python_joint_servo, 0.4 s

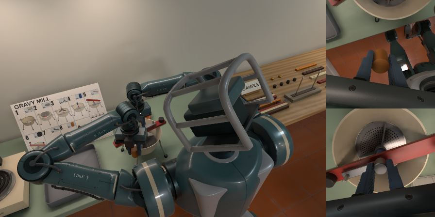R joints 110 -11 -101 68 -67 85 73, 425 133 189, 2 -1 -100, -6 100 -1, 23. L joints 121 61 -95 138 -64 93 -133, 278 202 219, 1 -1 -100, -50 -87 0, 27. Torso joints 400. Base. Camera -297 296 925, 71 -28 -65, -39 -92 -4
right.servo_j([1.927, -0.192, -1.757, 1.188, -1.166, 1.483, 1.271])
right.gripper.move(0.023)
left.servo_j([2.109, 1.068, -1.661, 2.412, -1.116, 1.624, -2.316])
left.gripper.move(0.027)
torso.move(0.400)
base.move(0.000, 0.000, 0.000)

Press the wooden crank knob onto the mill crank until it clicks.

right.servo_j([1.934, -0.190, -1.749, 1.187, -1.161, 1.489, 1.269])
right.gripper.move(0.014)
left.servo_j([2.110, 1.068, -1.659, 2.413, -1.114, 1.626, -2.315])
left.gripper.move(0.018)
